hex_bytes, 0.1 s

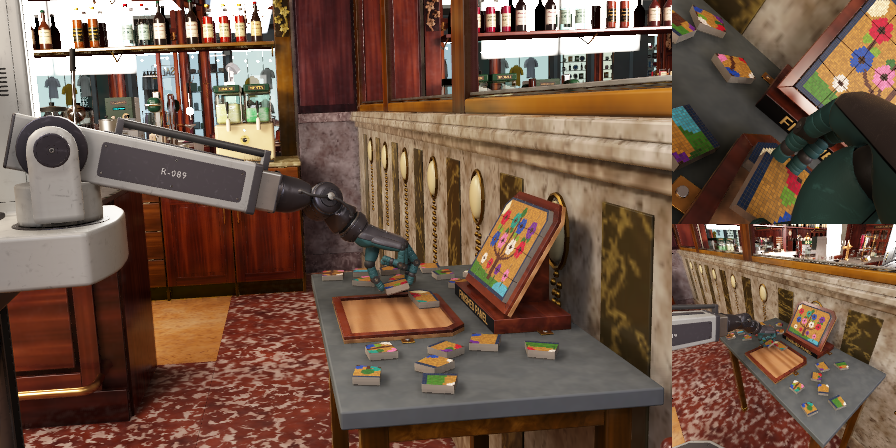R 109 360 1433, 19 98 2, 97 -19 12, 44, tips 15 15 122, 24 74 123, 6 73 123, -8 28 64, -17 31 56. Base. Camera 410, -1 16 99, 100 4 0

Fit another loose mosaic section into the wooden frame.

800800800800800800B0F800800800800800800800800800800800800800800800800800800
